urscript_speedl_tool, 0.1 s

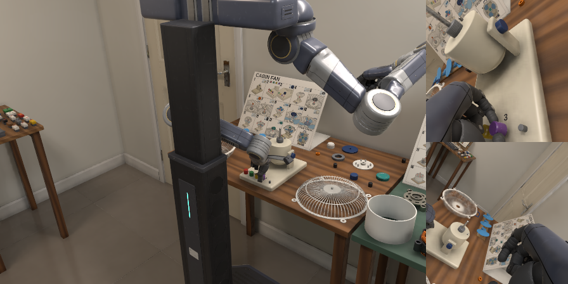R 475 457 1202, -19 96 21, -67 -28 69, 16, tips 17 25 107, 17 68 108, 7 43 74, -10 40 66, -21 39 59. L 139 780 1261, -14 98 12, -32 7 -95, 5, tips 17 -33 106, 18 -60 108, 6 -45 62, -10 -43 56, -22 -42 51. Base. Camera 811, -3 44 90, 100 6 0

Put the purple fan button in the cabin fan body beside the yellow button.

speedl(in_tool([0.000, 0.000, 0.000, 0.00, 0.00, 0.00]), a=5) # right
rq_move(212) # right
set_thumb([0.000, 0.000, 0.000]) # right
set_index([0.000, 0.000, 0.000]) # right
set_middle([0.000, 0.000, 0.000]) # right
set_ring([0.000, 0.000, 0.000]) # right
set_little([0.000, 0.000, 0.000]) # right
speedl(in_tool([0.000, 0.000, 0.000, 0.00, 0.00, 0.00]), a=5) # left
rq_move(255) # left
set_thumb([0.000, 0.000, 0.000]) # left
set_index([0.000, 0.000, 0.000]) # left
set_middle([0.000, 0.000, 0.000]) # left
set_ring([0.000, 0.000, 0.000]) # left
set_little([0.000, 0.000, 0.000]) # left
set_base([0.000, 0.000, 0.00])
